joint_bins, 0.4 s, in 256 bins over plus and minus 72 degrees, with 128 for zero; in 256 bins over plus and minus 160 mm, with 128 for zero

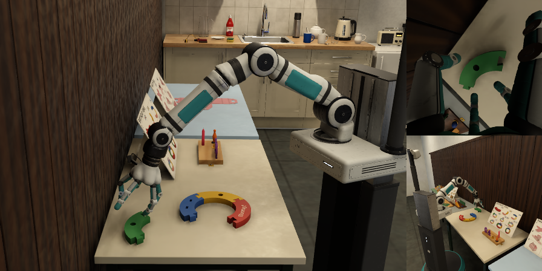R joints 7 51 79 0 30 -154, 772 -84 895, 33 -4 -94, -79 54 -30, 90, tips 0 -53 147, 112 -36 129, 31 43 146, -31 43 147, -113 -36 129. Torso joints 711. Base. Camera 1153 1320 1661, -38 -86 -34, -92 40 2

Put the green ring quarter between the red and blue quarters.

128 154 80 128 180 127 145 128 128 128 128 128 128 128 128 128 128 128 128 128 128 128 128 128 128 128
